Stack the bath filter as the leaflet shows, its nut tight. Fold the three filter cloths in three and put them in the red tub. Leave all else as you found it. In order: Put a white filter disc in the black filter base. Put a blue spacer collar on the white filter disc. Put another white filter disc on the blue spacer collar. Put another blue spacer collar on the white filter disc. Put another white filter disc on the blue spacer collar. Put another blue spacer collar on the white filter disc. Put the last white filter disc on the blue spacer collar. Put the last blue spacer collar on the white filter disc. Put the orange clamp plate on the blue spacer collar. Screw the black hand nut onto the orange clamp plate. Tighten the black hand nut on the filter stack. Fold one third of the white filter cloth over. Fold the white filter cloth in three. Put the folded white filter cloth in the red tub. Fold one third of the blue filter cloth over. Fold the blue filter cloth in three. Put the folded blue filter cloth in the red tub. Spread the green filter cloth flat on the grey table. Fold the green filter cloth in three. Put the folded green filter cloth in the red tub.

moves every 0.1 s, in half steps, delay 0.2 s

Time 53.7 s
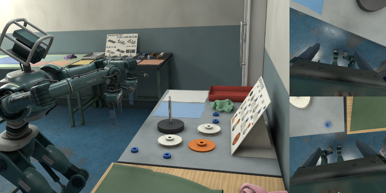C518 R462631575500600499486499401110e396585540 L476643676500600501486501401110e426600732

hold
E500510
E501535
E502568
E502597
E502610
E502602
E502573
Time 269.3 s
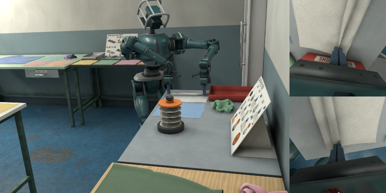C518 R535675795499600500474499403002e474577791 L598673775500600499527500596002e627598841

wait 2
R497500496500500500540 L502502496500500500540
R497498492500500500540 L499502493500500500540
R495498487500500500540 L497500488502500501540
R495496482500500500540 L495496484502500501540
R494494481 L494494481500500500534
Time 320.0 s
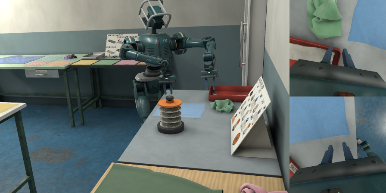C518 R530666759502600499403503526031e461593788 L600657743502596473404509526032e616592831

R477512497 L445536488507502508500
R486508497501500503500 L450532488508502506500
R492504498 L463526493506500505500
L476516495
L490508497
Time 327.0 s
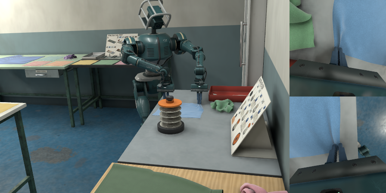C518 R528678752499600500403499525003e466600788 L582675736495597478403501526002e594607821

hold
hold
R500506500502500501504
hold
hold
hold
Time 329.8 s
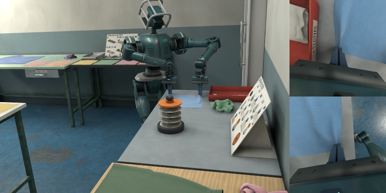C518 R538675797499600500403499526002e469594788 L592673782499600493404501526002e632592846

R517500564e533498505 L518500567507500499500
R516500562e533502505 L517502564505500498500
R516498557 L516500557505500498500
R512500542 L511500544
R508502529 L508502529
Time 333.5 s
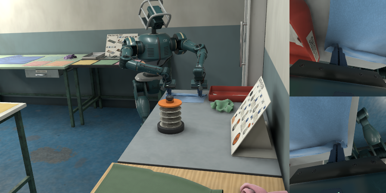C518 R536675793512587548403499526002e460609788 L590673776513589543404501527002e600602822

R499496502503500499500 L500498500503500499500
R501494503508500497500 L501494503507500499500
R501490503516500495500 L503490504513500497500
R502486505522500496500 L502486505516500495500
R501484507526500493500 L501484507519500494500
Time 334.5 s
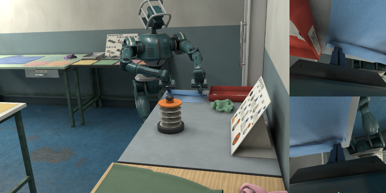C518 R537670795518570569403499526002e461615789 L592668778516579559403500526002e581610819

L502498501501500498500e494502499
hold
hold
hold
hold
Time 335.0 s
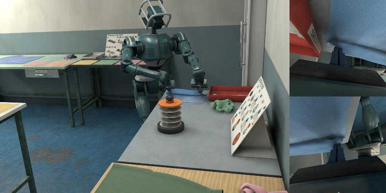C518 R537669796519565574403499526002e462616790 L591667778517577561404501526002e577612819

hold
R499500502500500500532 L500500500500500500532e513494500
hold
R500500500
hold
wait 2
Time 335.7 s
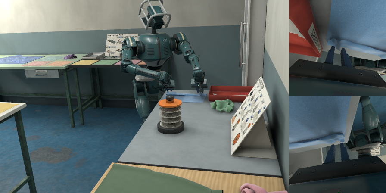C518 R537669796519565574403499526026e462616790 L591667778517577561404501526030e579612819

hold
R500496500496500500500 L501498498497500501500
R499490497490500502500 L499494497492500503500
R496484496482500504500 L502486496482500504500
R495478493474500507500 L502480496476500508500
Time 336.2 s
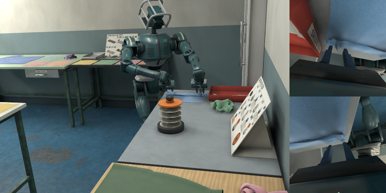C518 R537668796519566573403499526034e461615789 L591667778517578560404501527034e585609819

R492478489470500507500 L499478493473500509500e582444524
R492484485469500509500 L498480490471498508500e569456524
R490492479469500509500 L497486483471498508500e554468525
R490496475467500508500 L495492475470500510500
R487500473466500510500 L493494470470500510500
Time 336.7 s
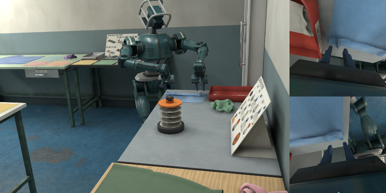C518 R535664793514583555403499526034e457605788 L591663776512590541404501526034e606597825

R487502473468500511500 L493498470471500508500
R488500474469500509500 L494498468471500508500
R489500477472500506500 L495500470474500507500
R493500483479500505500 L496498478481500506500
R495500488487500504500 L498500486487500504500
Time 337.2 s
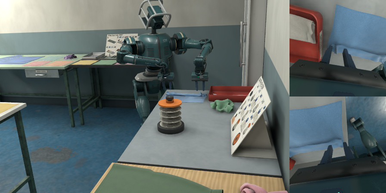C518 R532663786507596529403499526034e456597788 L590662769505598517404501527034e613594829

R499500493492500503500 L499500493
hold
hold
hold
R501500503498494499522 L499502502500504500522
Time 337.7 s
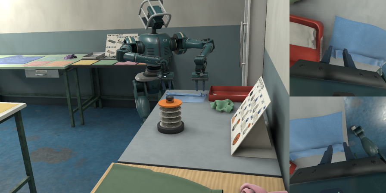C518 R531663784505598520403499526034e456596788 L589662766503600508404500527034e615594830

R500500504497488501500 L501502503497510501500
R501502507496480500500e509488500 L500502504496520500500
R502502510491474500500 L501500507493528501500e518494513
R502502510488468501500 L497502510490532502500
R503500513488466501500 L497500510490534502500
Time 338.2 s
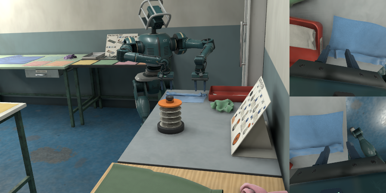C518 R531664785503598518401500516056e457594788 L589662767503600506407501536056e617594832

R503502513488466501500 L499504511491536500500
R504502511488464501500 L498502508490536502500
R504502511488464501500 L497502510490536502500e521496517
R504502511488464501500 L497502510490536502500e519494516
R504502511488466501500 L497502510491536500500
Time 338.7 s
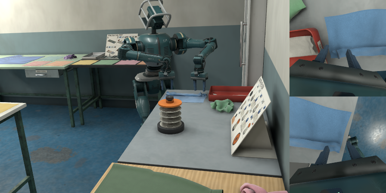C518 R532664787498600508401499488056e459593788 L589663769503600497421504561056e622594835

R504502511488466501500 L499502511491534500500
R504500511490464502500 L497500510490534502500
R503502513490464502500 L497502510490536502500
R504504513490464502500 L497504510491536500500
R504504511489464504500 L497506510492536498500
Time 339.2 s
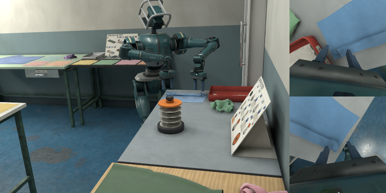C518 R533664791497600496411495454056e462591788 L588663772499599488447510584056e628593841

R504506509490466506500 L498506508490534497500
R504508511492466507500 L499508506491534495500
R502510510494464508500 L499510506491534495500e510498512
R502510510494464508500 L498510508490536493500
R502508510494464508500 L498510508490536493500
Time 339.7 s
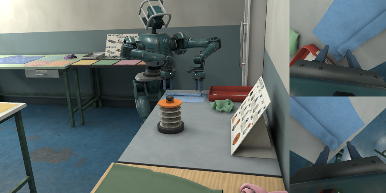C518 R534666794495599487431487429056e466590788 L587665774496598481476518595056e632594845

R504508511494466508500 L500510509489534495500
R504508509494466508500 L499510506489534495500
R504510511494466508500e521492504 L499510506490534493500
R503512508494468508500 L497512505492530494500
R503512508495474506500 L499512506493526496500
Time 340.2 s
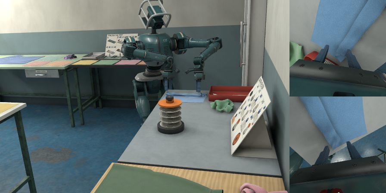C518 R534668796493598479458478412056e471589788 L587668776494596473509527596056e635596848

R502514505496482503500 L500514504496518498500
R501516503499490502500 L501516503498508499500
R500516500 L498516499
R500510500 L500510500
R500504500 L500504500
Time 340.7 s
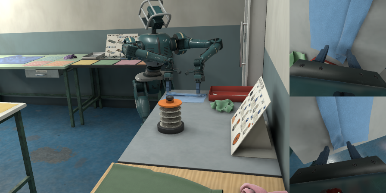C518 R535672797493597475475474407056e473590789 L587671777492595470525531592056e636598850

hold
hold
R500500500
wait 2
R500502496 L501500498503502499500
R497504492 L501502498
R497506487 L502502496505500498500
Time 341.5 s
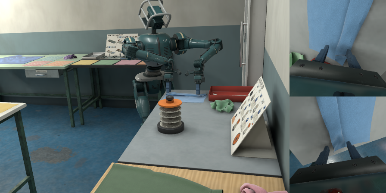C518 R535673797493597475475474407056e473591789 L587672777492595471526530592056e635598849

R496504485 L502502496505500498500
R496504482 L499502493505500498500
R495502479 L498502490e491496487
R494502477 L496502485e491496487
R493502474 L496500480e489498486
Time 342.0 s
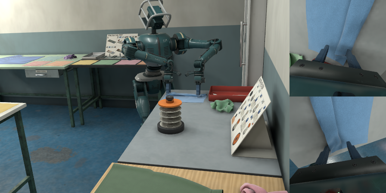C518 R534674793493597475475474407056e471591788 L587673775494597475526526593056e633598847

R493502474 L495502479e488502485
R492502471 L496502478
R492502471 L495502475
R491502469 L493500474
R491502469 L493500474
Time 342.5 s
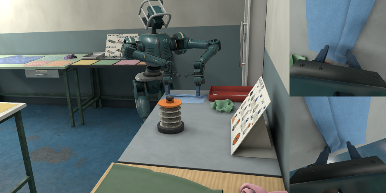C518 R532675787493597475475474407056e468591788 L586673770494597475526526593056e631598844

R492502471 L495502475
R493502474 L495502475
R495500479 L496500480
R496500487 L497500487
R499500493
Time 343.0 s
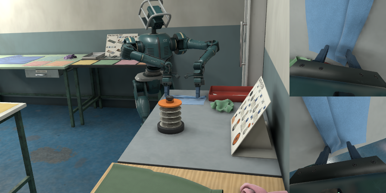C518 R530675779493597475475474407056e465592788 L584673763494597475526526593056e626599838

L501500498
hold
hold
hold
R501500503502500501493 L501500503501500498493
R502498505503500499500 L502500505503500499500
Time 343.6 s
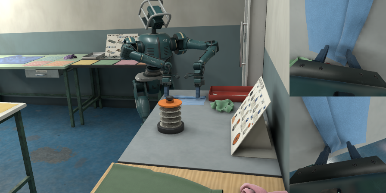C518 R530675778493597475475474407056e465592788 L584673763494597475526526593056e625599838

R503498508508500497493 L501498512507500499500
R504496511511500496500e496498500 L504496515511500496493
R504498511515500496493e496500500 L504496515515500496500
R504500511518500496500 L503500513521500495493
R501504507523500494493 L500504509525500495500
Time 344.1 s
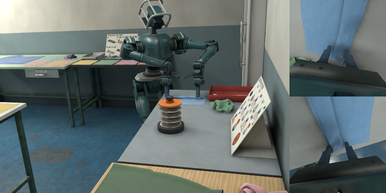C518 R530674780495598483475482405037e464592788 L585673766496598482526518595042e625599837

R501506503529500492500 L500506504527500491493
R500506500529500492497 L501510503527500491500
R499508502526500493500 L501510503526500493496
R499508502521500495500 L500510500523500494500
R500510500516500495500 L500508500519500494500
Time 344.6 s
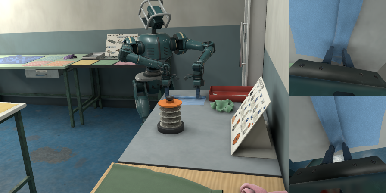C518 R531676781501600506474506404027e459597787 L585674767502600505527494596024e615600830

R501508498511500496500 L499508502513500496500
R500506500507500499500 L499506502508500497500
hold
hold
hold
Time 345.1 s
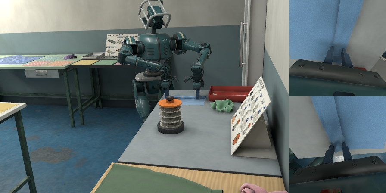C518 R531677781503599515474515404027e459600787 L585675767505599516526484595024e608602826

R500506504 L502508505
R501506512 L504508511e509492505
R503506521 L505506521
R505506530 L506506528
R508506538 L509506536
R510506543e504496500 L509506540
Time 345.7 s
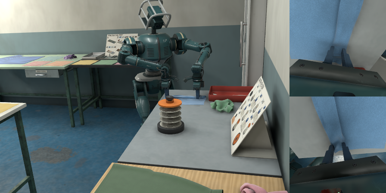C518 R531677783503599514474515404027e458600787 L585675769505599515526484595024e610601827

R510506547e509498500 L510506543
R510508547e509500500 L510506543
R509506545e507498499 L511506541
R508506542 L511506539
R507506539 L509504536
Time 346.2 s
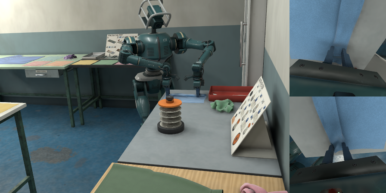C518 R534677795503599514474515404027e461599787 L588675779505599515526484595024e620598834

R506506532 L507504530
R503506521 L504506520
L503506508502500501500
hold
hold
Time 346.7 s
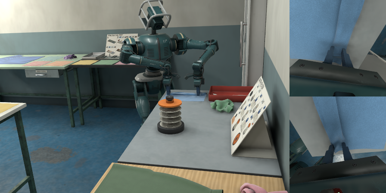C518 R535677802503599514474515404027e462599787 L589675786505599515526484595024e625598837

R500508500502500501496 L500506500502500501495
R501508498502500501493
R499508497 L499506497501500498493
R498506499501500498496 L499504497501500498493
R499506497 L499504497
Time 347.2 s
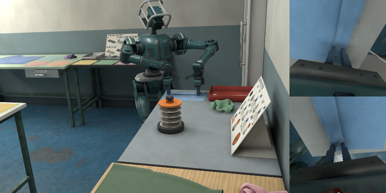C518 R535677801503599515474515405020e462599787 L589675786505599516527483595016e624598837

R499506497500500500497 L499504497500500500497
R497506496 L500504496
R497506496500500500497 L500504496500500500497
R498506495 L500504496
R497506496500500500497 L499502497
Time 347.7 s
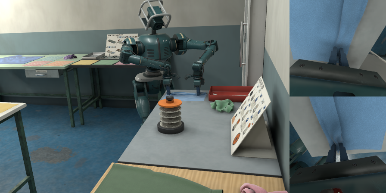C518 R535677801503599515474515405013e462599787 L589675785506598516527483595008e623598836

R496506494 L497502496
R496506494500500500497 L498502495
hold
hold
R499506497499500502500
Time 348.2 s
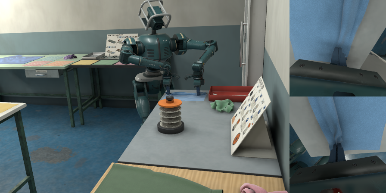C518 R535677799504599515475516405002e461600787 L589675784506598517527482595000e623598836

hold
R498506499499500502504
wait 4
L500498500
L500494500500500500520
L501484498
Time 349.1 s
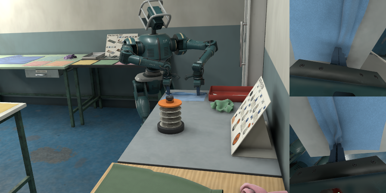C518 R535677799504599515474515405002e461600787 L589675784506598516527483595000e623598836

L501478498499500502540e504484504
L504478502499500502540e506482505
L509484505499500502533
L515492505497500501500
L517498506496500500500
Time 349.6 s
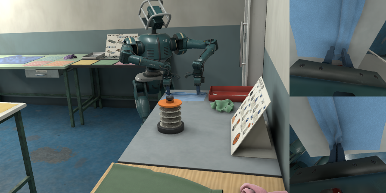C518 R535677799503599515474515405002e461599787 L589671784505599516527483595035e624595837

L517504506
L514510507
L509516505500500500500
L505518503
L503516499
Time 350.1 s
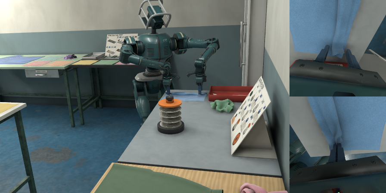C518 R535677799503599515475515405002e461599787 L593671785505599514527486595054e627595840

L501514498
L500510500
L500506500
hold
L500504500500500500500
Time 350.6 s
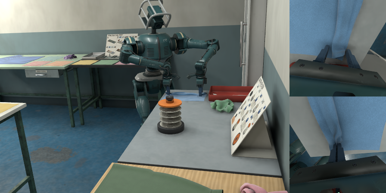C518 R535677799503599515475515405002e461599787 L593675786505599513527486595054e627597840

hold
hold
L499504497500500500493
L498504495
L498504495
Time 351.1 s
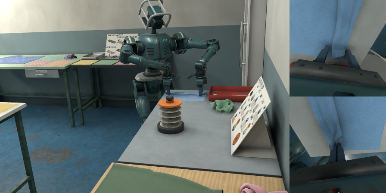C518 R535677799504599515475515405002e461599787 L593675785505599513527487595052e627597840

L498504495502500501493
L498504495
L498504495502500501493
L498504495
L498504495501500498493
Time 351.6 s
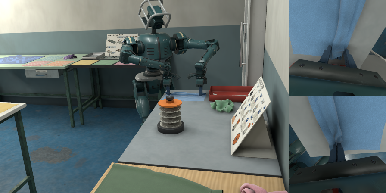C518 R535677799504599515475515405002e461599787 L593675784504599513527487595033e626598839

L499504493
L499502493500500500493
L499504493
L498502495500500500495
L496502494
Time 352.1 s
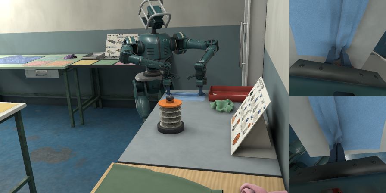C518 R535677799503599515475515405002e461599787 L593675782504599513527486595019e625598838

L497502492500500500495
L499504493
L499504493500500500497
L499504493
L497504492500500500497
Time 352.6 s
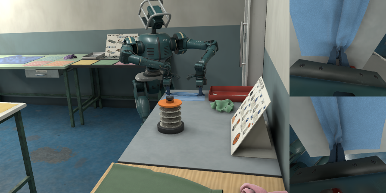C518 R535677799504599515475515405002e461599787 L592675781505599513527486595006e624598836

hold
hold
L501508498
hold
L501508498500500500504
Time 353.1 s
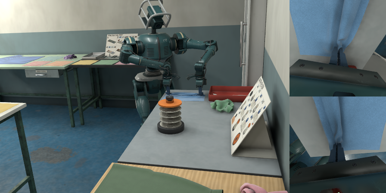C518 R535677799504599515475515405002e461599787 L592675780505599513527486595004e623599836

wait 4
R498504499503500499500
R499500497505500498500
R497496496510500498500
R497490496514500498500
R498488495518500496500
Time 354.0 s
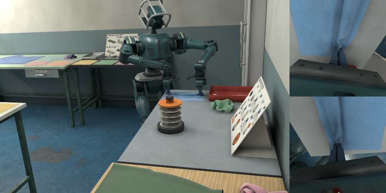C518 R535677799505598518475519405002e460600787 L592675780505599513527486595004e623599836

R499488493519500494500
R497492492521500495500
R496494491523500494500
R496496489525500495500
R496498489525500495500
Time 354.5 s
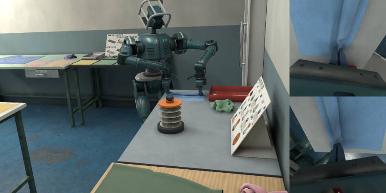C518 R534674797509593535476537410002e457604788 L592675780505599513527486595004e623599836

R496500489526500493500
R496502489524500492500
R495504488525500495500
R496504491525500495500
R497506492523500494500
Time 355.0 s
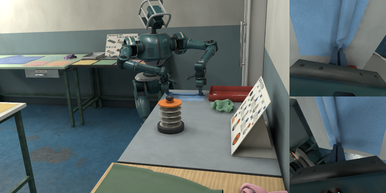C518 R533674795514582555478557421002e456610789 L592675780505599513527486595004e623599836

R497506492521500495500
R499504493515500496500
R498504495511500496500
hold
hold
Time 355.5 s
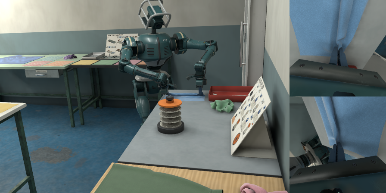C518 R532675793518571568481570431002e458616790 L592675780505599513527486595004e623599836

hold
L502504505499500502510
R500502500 L504502511499500502522
R502504501 L504502513
R501506503 L504498513500500500521
R502508501 L504500513
